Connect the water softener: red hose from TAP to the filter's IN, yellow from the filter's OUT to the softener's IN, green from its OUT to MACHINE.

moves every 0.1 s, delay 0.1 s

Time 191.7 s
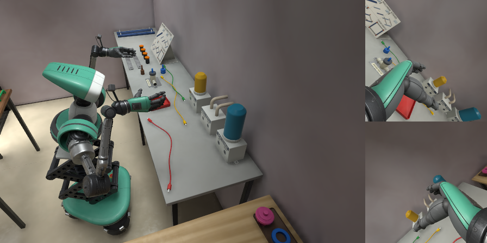C540 R463645473533510594594496467096t515488623i521606624m504606625r487607622l472604602e406715395 L409661616588512453454490412096t515512623i521394624m504394625r487393622l472396602e321730630

hold
Rm500498500
Ri498500500m500481499r500489501l500498501
Ri496500500m500456485r500458494l502476507
Ri495500500m502444462r502436467l506446496
Rm502457456r503448447l507438468
Ri498500500m502481467r502475453l504461454
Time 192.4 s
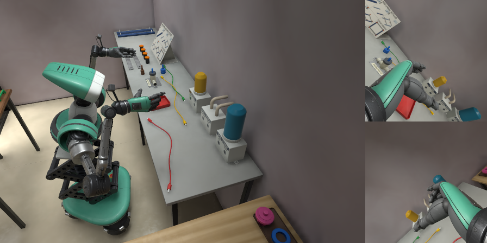C540 R463645473533510594594496467072t515488623i516604624m506545586r490540581l478542588e406715395 L409661616588512453454490412096t515512623i521394624m504394625r487393622l472396602e321730630

Rr501496475l501488464
Rm500499493l500500483
Rm500500496r500500498
Rr500501498l501500496 Lm500502500
Li498500500m500519499r500511501l500502501
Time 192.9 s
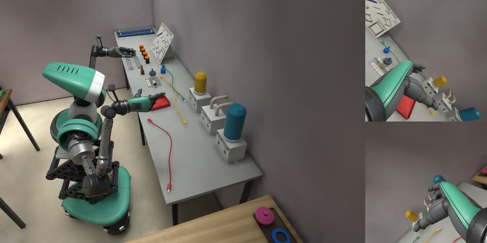C540 R463645473533510594594496467072t515488623i516605624m506544575r490540567l478539561e406715395 L409661616588512453454490412096t515512623i521394624m504394625r487393622l472396602e321730630

Rr500500499 Li496500500m500544485r500542494l502524507
Li495500500m502556462r502564467l506554496
Lm502543456r503553448l507562468
Li498500500m502519467r502525453l504539454
Ll501512464
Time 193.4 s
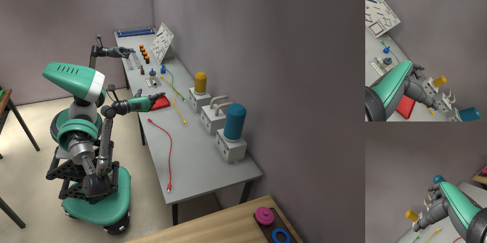C540 R463645473533510594594496467072t515488623i516605624m506544575r490540566l479539559e406715395 L409661616588512453454490412072t515512623i516396624m506456582r490460575l478462578e321730630

Lm500501494r500500492l501500483
Lm500500496r500500497l501500495
R499497500e497496498 L499497500l501501497
R498491499e492488496 L498491500l500500498e507496502
R496482499500500499500e487479494 L497484500500500499500e510490502
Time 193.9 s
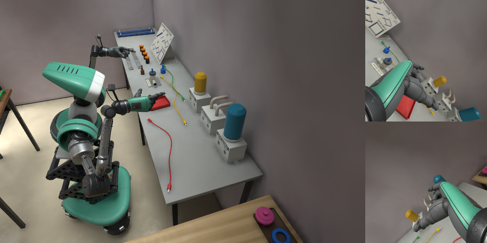C540 R463644473533510594594496467072t515488623i516605624m506544575r490540566l479539559e405713395 L409660616588512453454489412072t515512623i516395624m506456575r490460566l479461560e323729630

R496476499e486472495 L496477499e509483502
R497474500e488470497 L497474499e507477503
R499472500e492469499 L498471500e507474503
R501476500e492472499 L500475501e503476501
R501477500e492474499 L501477501e501478500
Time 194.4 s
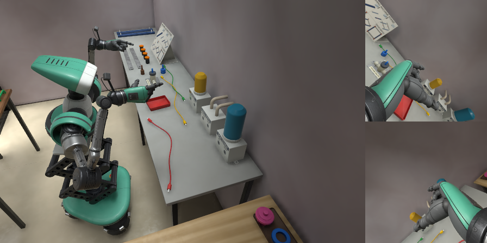C540 R462629472533510594594495467072t515488623i516605624m506544575r490540566l479539559e399697393 L408646615588511453454490412072t515512623i516395624m506456575r490460566l478461560e326717632

R501479500e492475499 L500479500e500479499
R500478500e493475499 L500478500e501479499
R501478500e493475500 L500478500e501478499
R501478500e494475500 L501478500e502478499
R502479500e494476500 L501478501e503479499
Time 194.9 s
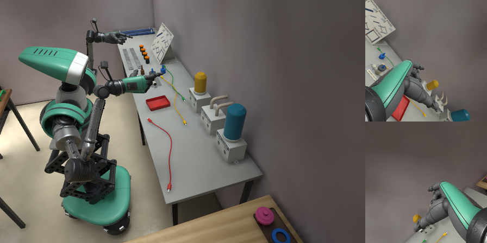C540 R462616472533510594594495467072t515488623i516605624m506544575r490540566l479539559e396684393 L408633615587511453454490412072t515512623i516395624m506456575r490460566l478461560e327706631

R502479500e494476500 L501478501e504479499
R502481500e494476499 L501480501e504481499
R502486500e494480499 L502485500e505486498
R502492500e492484498 L502491500500499501500e507492496
R502497500500500501500e495491498 L502496500e508498497
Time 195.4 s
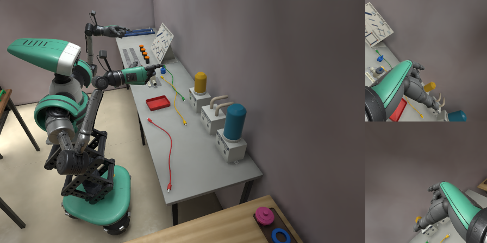C540 R463609473533510594594495467072t515488623i516605624m506544575r490540566l479539559e393673392 L409625616588511453454490412072t515512623i516395624m506456575r490460566l478461560e330697630

R501500500
hold
hold
hold
B501499501
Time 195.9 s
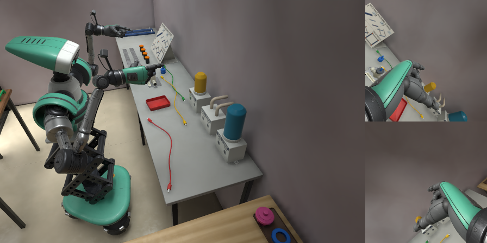C540 R464609473533511594594496467072t515488623i516605624m506544575r490540566l479539559e392672392 L409625616588512453454489412072t515512623i516395624m506456575r490460566l478461560e331698630

B506493504
B514482510
B523471516
B530462522
B536456526
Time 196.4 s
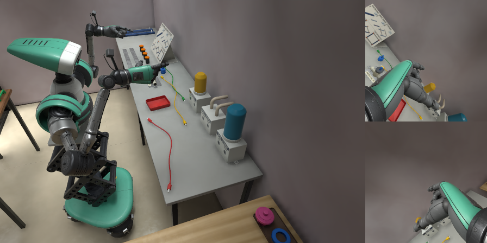C540 R474609470529511595596496471072t515488623i516605624m506544575r490540566l479539559e407672386 L414625610590511457458489410072t515512623i516395624m506456575r490460566l478461560e336698621

B539452528
B540451528
B538453527
L499500501 B534458525
B527466520
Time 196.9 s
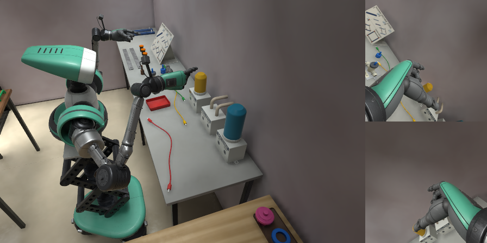C540 R503610462519510598598496481072t515488623i516605624m506544575r490540566l479539559e444672373 L429625596593512466468490406072t515512623i516395624m506456575r490460566l478461560e349697599

B520475515
B512486508
hold
hold
hold
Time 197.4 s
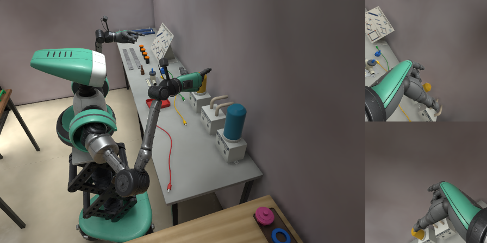C540 R510609462516511598599496484072t515488623i516605624m506544575r490540566l479539559e454672370 L433625594594512469470489405072t515512623i516395624m506456575r490460566l478461560e353698594

hold
hold
hold
hold
hold
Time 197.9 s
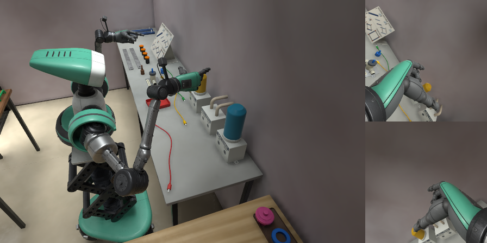C540 R511609461517510598599496484072t515488623i516605624m506544575r490540566l479539559e454672370 L433625593594512469470490405072t515512623i516395624m506456575r490460566l478461560e353698594

hold
hold
hold
R501501500501499501500
R500504503504497504500
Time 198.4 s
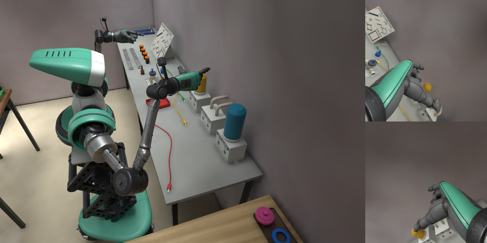C540 R511609461516510598599497484072t515488623i516605624m506544575r490540566l479539559e454672370 L433625593594512469470490405072t515512623i516395624m506456575r490460566l478461560e353698594

R499508508508495508500e496502497
R498512511513492513500e494502496
R499515512518490519500e492505494
R500519513523489525500e491507494
R501521512527488530500e489507492
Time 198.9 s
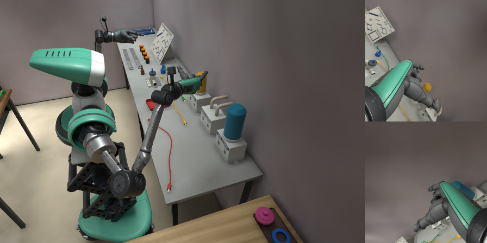C540 R510615467502486599596527502072t515488623i516605624m506544575r490540566l479539559e451675368 L433625593594512469470490405072t515512623i516395624m506456575r490460566l478461560e353698594

R504522509532488536500e487505491
R509525504535489542500e485504490
R514527498538491547500e484501490
R521533493541493551500e485499491
R528540487542496553500
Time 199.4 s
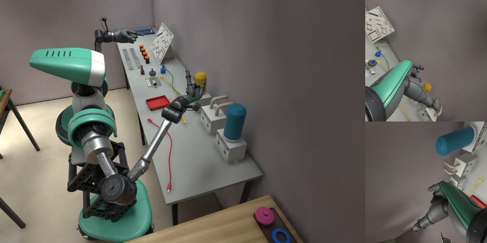C540 R516627468520434572548571552072t515488623i516605624m506544575r490540566l479539559e443676363 L433625593594512469470490405072t515512623i516395624m506456575r490460566l478461560e353698594

R533548480543501555500
R534559475543505556500
R532568470543509555500
R528576467541514552500e492490495
R521582464537518549500
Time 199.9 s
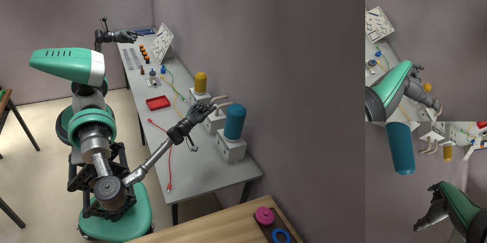C540 R536660452589457515499531595072t515488623i516605624m506544575r490540566l479539559e437673359 L433625593594512469470490405072t515512623i516395624m506456575r490460566l478461560e353698594

R513583463534520544500
R503581463530522539500
R495573465525522533500
R490564469519521527500
R488552474515519522500e500495500
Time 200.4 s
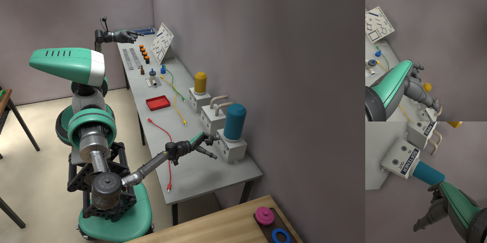C540 R538703433593526474530489595072t515488623i516605624m506544575r490540566l479539559e436668358 L433625593594512469470490405072t515512623i516395624m506456575r490460566l478461560e353698594

R488540479511515516500e501494501
R491526486506511511500e501495501
R495512493503506506500
hold
hold
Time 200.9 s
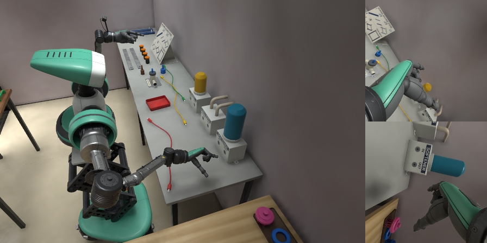C540 R534717426581545463548486587072t515488623i516605624m506544575r490540566l479539559e437666358 L433625593594512469470490405072t515512623i516395624m506456575r490460566l478461560e353697594

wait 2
R500500500
L501500500
L503502500502500501500
L509505500506499504500
L517509500512498508500e499491502
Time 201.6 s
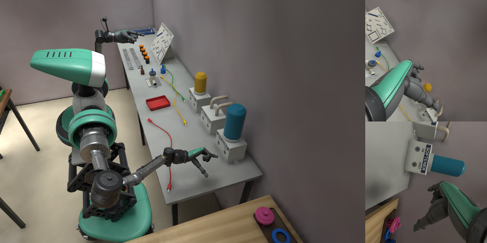C540 R534717426581545463547486587072t515488623i516605624m506544575r490540566l479539559e437666358 L434626593594515470471492405072t515512623i516395624m506456575r490460566l478461560e353697595

Re500499500 L525514500517498511500e500488504
L531520500522498514500e500485505
L535527501527498518500e499482507
L536532502532499521500e498479507
L536540503536499524500e500477506
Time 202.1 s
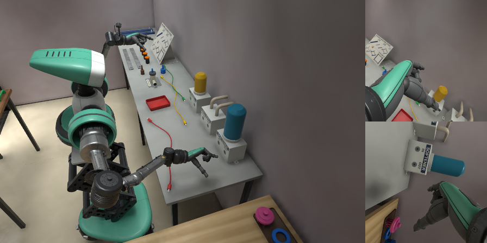C540 R534717426581545463547486587072t515488623i516605624m506544575r490540566l479539559e437667358 L450640595585551487471525408072t515512623i516395624m506456575r490460566l478461560e352688597

L534545504539500526500e499475506
L530549505542502529500e500472506
L524554507544504531500e499474505
L518555509545505532500e500474504
L511555510544506532500e499474503
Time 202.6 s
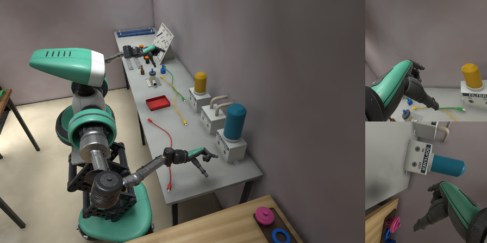C540 R534717426581545463547486587072t515488623i516605624m506544575r490540566l479539559e437667358 L464668600547580538442560446072t515512623i516395624m506456575r490460566l478461560e352674600

L504551511543508532500e499475501
L498548512540508531500e501478500
Re501500500 L494543512537508529500e500479500
L492537511533508527500e501480499
Re500498500 L490530509528508524500e500482498
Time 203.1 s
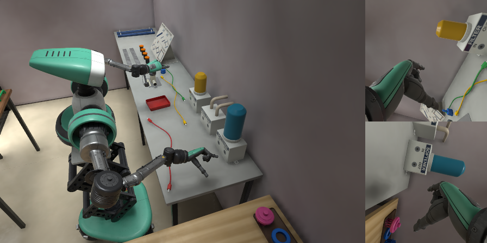C540 R534717426581545463547486587072t515488623i516605624m506544575r490540566l479539559e437666358 L461692608517549586406534499072t515512623i516395624m506456575r490460566l478461560e352662600

L490526508523507520500e501485498
L491518506517506516500e500488498
L493513504512504511500
L496506502507502506500
hold
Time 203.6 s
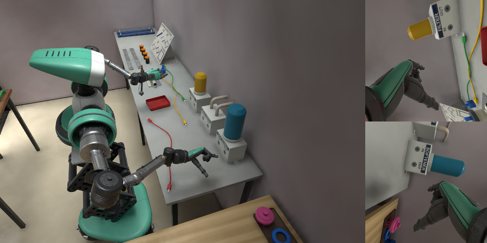C540 R534716426581545463547486587072t515488623i516605624m506544575r490540566l479539559e437667358 L457699611515530594401512512072t515512623i516395624m506456575r490460566l478461560e352657600

hold
hold
L500499500
R499500500500501500500t500503501i500497501 L500500499t500497501i500503501
R498501498500504500500t500509501i499492501 L500503494499498500500t500491501i499508501
R496504496500507502500t500511501i499489501 L498507491497495500500t500489501i499511501
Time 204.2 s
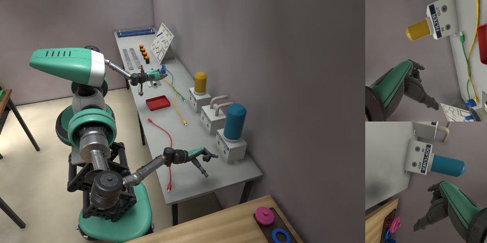C540 R534717426581545462549486586070t515489623i516604624m506544575r490540566l479539559e436670358 L457699610515530594401511512070t515511623i516396624m506456575r490460566l478461560e352661600

R493506494501510503500t500511501i500488500 L496511489496491501500t500489501i500512500e500582496
R491507493501513503500t500509498i500487492 L495513485495490501500t500491498i500513492e507586488
R488508493501515504500t500511492i500487486 L495517478494489501500t500489492i500513486e519575483
R485509492501517504500t500512485i501488484 L494519475494487501500t500488485i501512483e526560481
R483510492501518504500t500510484i501490489 L495520471494486501500t500490484i501510489e530551479
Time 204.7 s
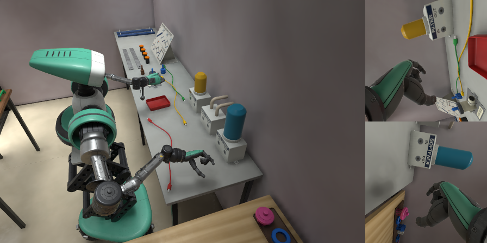C540 R529720422568550447567488573040t515508621i515581615m506544575r490540566l479539559e433687360 L454707602498539592401510494040t515492621i515419615m506456575r490460566l478461560e358699595

R482510493500518505500t501509489i502490495 L494520470494486502500t501491489i502510496
R479509493500517505500t501511495i500495499 L493520469493486502500t501489495i500503500
R477510494501517504500t500506498i500498499m500500499r500500499 L492521468493486501500t501492499i500502500
R476509495501518504500t500501499i500499500r500501500 L493520466493486501500t500496499i501506498m500500499r500500499l501500499e526538464
R475509496501518505500t500501500i500498500r500501500 L494520465493486501500t500503500i501502500l501500500e519551442
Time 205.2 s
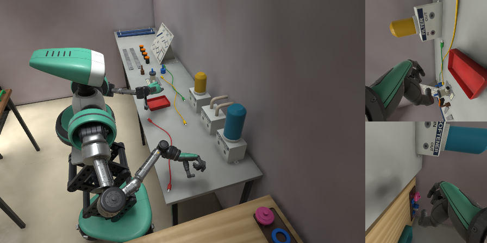C540 R518726417544556430587493548021t516522607i517572607m506544574r490540566l479539559e433701366 L450718585475549583405506469021t517477607i517428608m506456575r490460566l478461560e373719580

R473508497500518505500t501502500r500500501 L493520464493486502500t500500499i500502500e511553423
R471508498500518504500 L492520463494486502500t501499500e507543419
R470508499501518504500t501504499i501495499r500500499 L492519463494487501500t500498500i500501500e505529424
R469508501501517504500t501510497i502489496m500500497r500500497l500500498 L493519463494488501500t500492498i501508497m500500498r500499498l500500498e503518431
R472506504501515504500t500501500i500499500m500500501r500500499l500499500e488535528 L495518469495490501500t500499500i500499500m500500501r500500501l500499500e501509446
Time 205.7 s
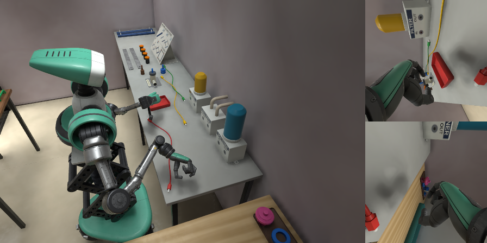C540 R502731415514560421598500518016t517524606i517568607m506544574r490540566l479539559e433712374 L446729565455558568416498446019t517477607i517431608m506456574r490460566l479461560e378739541

R475506505501514504500i499504501m500500501r500500501l500500501e467555547 L496519475496491501500m500500501r500500501l500500501e499504462
R475510504500513504500e457556557 L497520479497493501500i499496502l500500501e497502472
R476518503499513503500e459538548 L497522484498495501500e494501481
R479525503499511503500e466523535 L498524489498497500500
R487525502500507502500e472514524 L499521494499498500500
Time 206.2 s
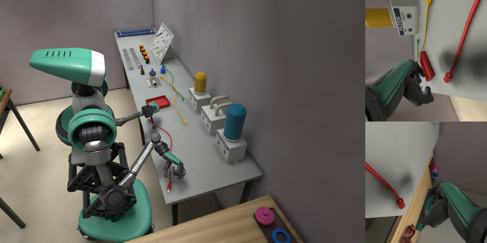C540 R488737417491561422600506493017t517525606i517569607m506544574r490540566l478539560e415734397 L444739553446561558424493436018t517476606i517431608m506456574r490460566l479461560e376740528

R494521501e478509516 L500515497
R499514500e484505511 L500509499
R500508500e490503508 L500505500
hold
hold
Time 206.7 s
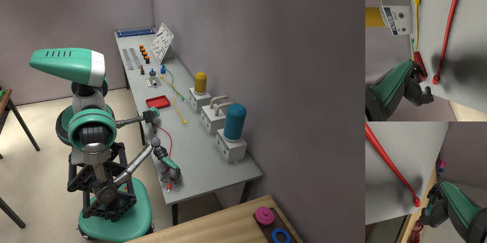C540 R485746417487561422599508489017t517525606i517569607m506544574r490540566l478539560e407737403 L444746551445561557425493435018t517476606i517431608m506456574r490460566l479461560e374740527

hold
hold
hold
R497506500e490501505 L499507497500501500500
R495513499e482503510 L498515495500502500500
R496515499e482503511 L498517496
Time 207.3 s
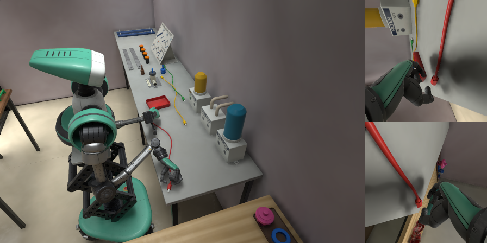C540 R484748417487561422599508489017t517525606i517569607m506544574r490540566l478539560e404737405 L444749550446561557424493436018t517476606i517431608m506456574r490460566l479461560e372740527

R498512499e488502509 L499514498
R500507500 L501508500500501500500
R500505500 L500505500
hold
hold
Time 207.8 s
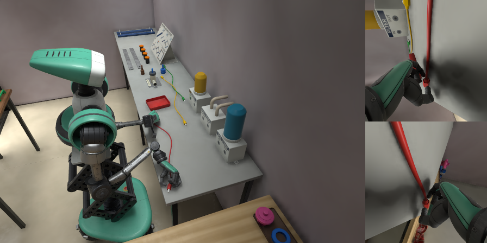C540 R483752416487561422599508489017t517525606i517569607m506544574r490540566l478539560e400738407 L443753550446561558423493437018t517476606i517431608m506456574r490460566l479461560e371740527

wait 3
Rt501505500i501495500 L500500500t501495500i501506500
R500500500 L500501500
Rt500504500
Rt500502500i500495500 Li501506500
R500500500i500495500 Lt500499500i501506500
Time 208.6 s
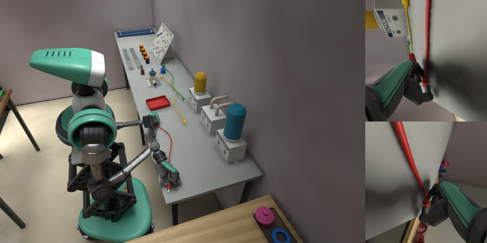C540 R483752416487561422599508489010t518529606i518565608m506544574r490540566l478539560e400738407 L443753550446561558423493437010t518471606i518436608m506456574r490460566l479461560e371740527

Rt500501500i500495500 L500500500t500498500
R500501500t500499500i500499500 Lt500500499i500502498
Rt500502499i500498499m500500499r500500499l501500499 L500501500t500496498i500504497m500500497r500499498l500500498
R500501500t500505497i501495497m500500497r500500497l501500497 Lt500495497i501505496r500500497l501500497
R500501500t501507497i501493496 L500501500m500500497
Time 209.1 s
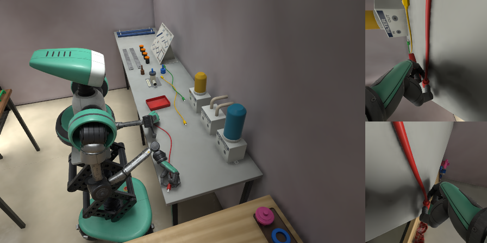C540 R484753416487561422599508489008t517530606i518562608m506544573r490540566l479539559e400738407 L443754550446561558423492437008t518470606i518440608m506456573r490460565l478461559e371740527

Rm500500497r500500497 Lt500494497i501508497m500500497r500500497l501499497
Rt501507497i501492497m500500497r500500497l501500498 Lm500500497r500500497
Rt501506498i501494498m500500497l501500498 Lt500494497m500500497l500500498
Rt501507497i501493497m500500497r500500497l500500498 Li502509496m500500497r500500497l500500498
R500499500t501509496i502491496m500500497r500500497l500500498 L500499501t501492496i502511495m500500497l500500498
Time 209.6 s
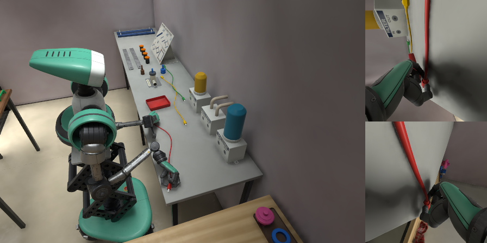C540 R483753416487561422599508489006t518531606i518561607m506544568r490540561l479539555e400738407 L443754550447562558423493437006t518469606i518439608m506456568r490460561l479460555e371740527

R500492500t502515492i503485492m500500497l500500498 L500492501t501485493i503517491m500500497r500499497l500499498
R500482500t502517491i504483490m500500497r500501498l500501498 L500482500t502481490i504520488m500500497l500499498
R501470500t501512493i502487493m500500497r500501498l500501498 L500470499t501485492i503516491r500499498
R500463500t500508496i502491496r500501498l500501498 L500462499t501487493i501514492m500499498r500499498l500499498e514498495
R500457500m500501498 L500456500e518498490
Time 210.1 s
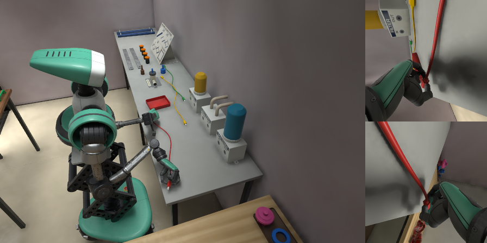C540 R484744416487561422599508489006t519531607i518560608m506544564r490541558l479540552e404738408 L443745550447562558423493437006t519469606i518441608m506456564r490459557l478459552e374740526

R500455500r499501499l500501499e518503519 L500454500t500487493r500499499e520497483
R500457500t499510495i501490495e518503522 L500457500t500486492i501515491r499498499e520495480
R500462500t500512494i501489494r499501499 L500462500t500484491i501517489e519494481
R500471500t500511494r500501499 L500471500t501483490i501518488e516495486
R501480500t500508495i501491495 L500479500500500500500t501482490i502519488e513496490
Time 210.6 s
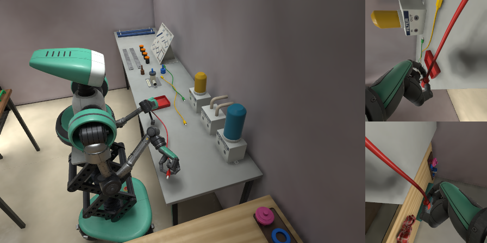C540 R483722416487561422599508489006t518532607i518560608m506545562r490542556l478541551e414739416 L443723550447562558423493437006t519468606i519440608m506455563r490457556l478458551e384738517

R501489500r500501499 L500489500t501482489
L500496500i504519487
hold
hold
hold
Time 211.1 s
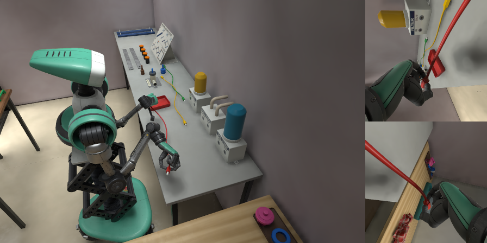C540 R484719416487561422599508489006t518532607i518560608m506545562r490543556l478541551e416739417 L443719550447562558423492437005t520468606i518440608m506455563r490457556l478458551e386737516

hold
hold
B500506500
B500515500
B500525500
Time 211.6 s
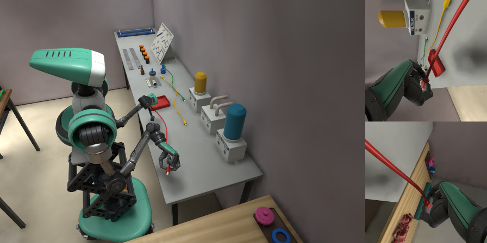C540 R483719418486561422599508489006t518532607i518560608m506545562r490543556l478541551e415739420 L443718551446561558423493437005t520468606i518440608m506455563r490457556l478458551e385737519

B500534500
R498498504 B500543500
B500550500
B500554500
B499557500
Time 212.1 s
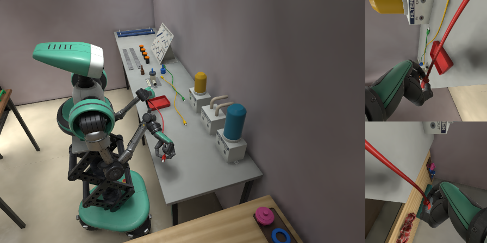C540 R475719440487561422599508489006t518532607i518560608m506545562r490543556l478541551e408739441 L435719574447562558423493437005t520468606i518440608m506455563r490457556l478458551e377737540

B499559500
B500559500
B500556500
B500552501
B500547501
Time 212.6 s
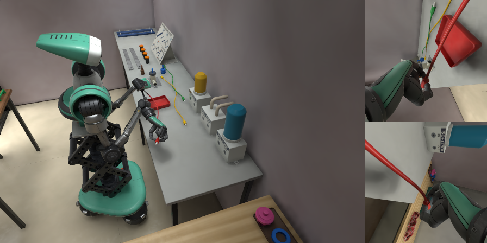C540 R465719469487561422599508489006t518532607i518560608m506545562r490543556l478541551e398739470 L425719603447562558423492437005t520468606i518440608m506455563r490457556l478458551e367737569

B500540500
B499531500
Lt498482489 B499522500
B500512500
hold
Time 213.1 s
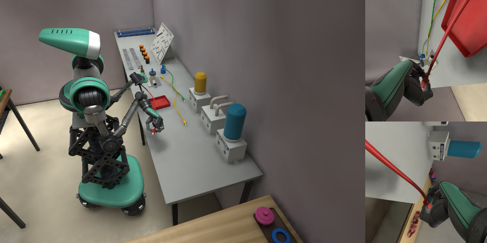C540 R459718484487561422599508489006t518532607i518560608m506545562r490543556l478541551e392739484 L419719617447562558423492437005t519467606i518440608m506455563r490457556l478458551e362737583

hold
hold
hold
hold
hold
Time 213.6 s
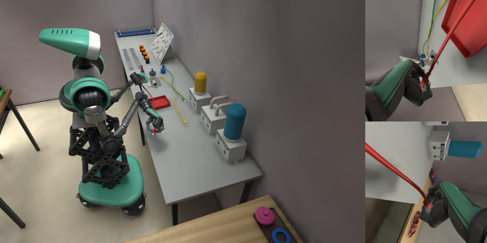C540 R460719483487561422599508489006t518532607i518560608m506545562r490543556l478541551e393739484 L420719616447562558423492437005t518467606i518440608m506455563r490457556l478458551e362737583

hold
hold
hold
hold
hold
hold
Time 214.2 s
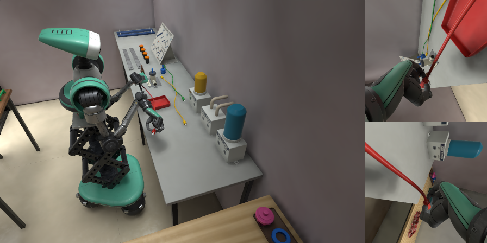C540 R460719483487561422599508489006t518532607i518560608m506545562r490543556l478541551e393739484 L420719616447562558423492437005t518467606i518440608m506455563r490457556l478458551e362737583

hold
R508499500500496500500 L507499502500504500500e503500507
R517498500500492500500 L515498505500508500500e507501515
R527498501500488499500 L523497507501511500500e511500523
R534498502499485499500t499510494i502490495 L529497508501514499500e513499529
R538497503499482499500t499512493i502488494 L534497508501517499500e514498534
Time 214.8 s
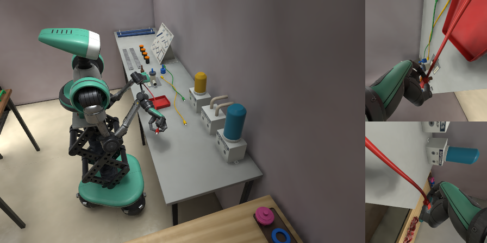C540 R469718483497561421600507502006t518532607i518560608m506545562r490543556l478541551e396738483 L427718619454561565416493447005t518467606i518440608m506455563r490457556l478458551e366737592

R538496505500481499500t500514492i503487493 L535497507501518500500e513497528
R537496506500480499500t501516491i503485491 L535496505501519500500e510497517
R536496507500480499500t502517489i504483489 L535496503501519499500e509496516
R535497509500480499500t502519489i502481488 L535496501501519499500e508496516
R533496510500480498500 L534496500501519499500
